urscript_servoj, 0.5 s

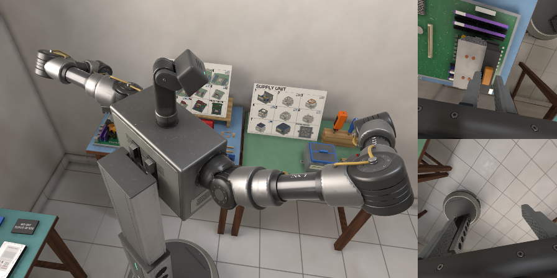R joints -15 130 15 114 -69 33 131, 400 -489 1321, 0 0 -100, 0 -100 0, 110. L joints 76 113 -108 118 -60 -9 -139, 149 617 1030, 0 1 -100, -77 -64 0, 22. Torso joints 930. Base. Camera -340 -548 2129, 50 47 -73, 72 -69 4
servoj([-0.2584, 2.2650, 0.2571, 1.9880, -1.2002, 0.5765, 2.2813]) # right
rq_move(0) # right
servoj([1.3336, 1.9789, -1.8894, 2.0581, -1.0495, -0.1623, -2.4252]) # left
rq_move(204) # left
set_torso([0.930])
set_base([0.000, 0.000, 0.0000])

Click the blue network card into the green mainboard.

servoj([-0.2573, 2.2668, 0.2574, 1.9855, -1.2013, 0.5796, 2.2794]) # right
servoj([1.3501, 1.7505, -1.8303, 2.2893, -1.1767, -0.2784, -1.4065]) # left
rq_move(218) # left
set_torso([0.929])
set_base([0.000, 0.000, 0.0003])
